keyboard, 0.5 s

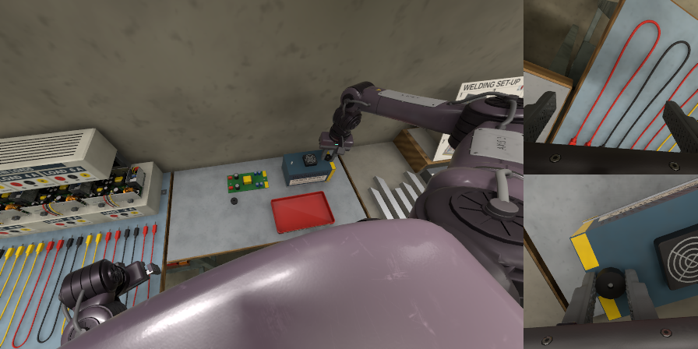R 273 631 479, 0 100 0, -99 0 11, 29. L -356 614 23, -18 98 3, -83 -13 -55, 110. Base. Camera 747, 0 85 53, 100 0 0

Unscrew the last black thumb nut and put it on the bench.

R> d1 q59 x10
